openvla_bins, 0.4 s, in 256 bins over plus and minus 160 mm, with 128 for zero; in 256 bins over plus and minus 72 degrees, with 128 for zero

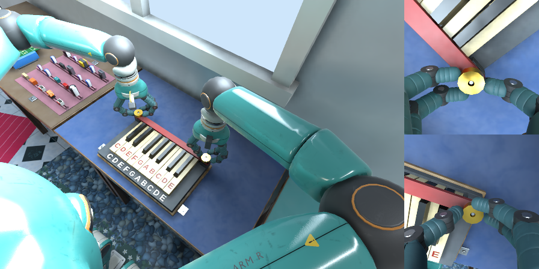R 12 56 625, -9 57 82, 97 23 -5, 17, tips 0 -19 145, 12 8 144, -12 22 147. L -208 -66 721, -4 57 82, -98 13 -14, 18, tips 0 21 129, 12 -20 131, -12 -10 129. Base. Camera 619, 7 -57 -82

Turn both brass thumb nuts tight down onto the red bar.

134 123 107 128 128 128 87 128 119 128 128 146 130 128 132 128 129 128 128 133 93 76 77 128 133 128 128 124 128 128 115 129 128 128 128
